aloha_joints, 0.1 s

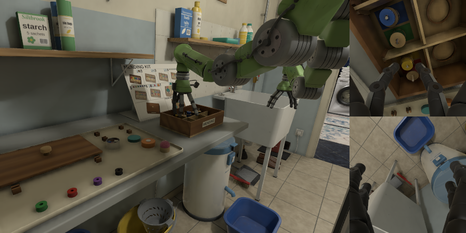R joints 62 16 8 91 113 156 5, 292 -584 61, 0 0 -100, 68 73 0, 126, tips 18 -74 147, 18 74 147, -18 74 147, -18 -74 147. L joints -21 25 27 51 131 132 132, 575 12 72, -2 2 -100, -94 34 3, 126, tips 18 103 128, 18 -105 127, -18 -22 155, -18 22 156. Torso joints 808. Base. Camera 7 698 331, 63 -71 -31, -74 -67 5
[-0.359, 0.441, 0.479, 0.882, 2.290, 2.309, 2.301, 1.00, 0.018, 0.103, 0.128, 0.018, -0.105, 0.127, -0.018, -0.022, 0.155, -0.018, 0.022, 0.156, 1.074, 0.279, 0.144, 1.597, 1.976, 2.723, 0.083, 1.00, 0.018, -0.074, 0.147, 0.018, 0.074, 0.147, -0.018, 0.074, 0.147, -0.018, -0.074, 0.147, 0.808, 0.000, 0.000, 0.000]

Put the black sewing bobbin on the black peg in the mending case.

[-0.359, 0.435, 0.517, 0.880, 2.254, 2.360, 2.265, 1.00, 0.018, 0.103, 0.128, 0.018, -0.106, 0.126, -0.018, -0.023, 0.155, -0.018, 0.023, 0.156, 1.074, 0.278, 0.145, 1.597, 1.976, 2.723, 0.083, 1.00, 0.018, -0.074, 0.147, 0.018, 0.074, 0.147, -0.018, 0.074, 0.147, -0.018, -0.074, 0.147, 0.808, 0.000, 0.000, 0.000]
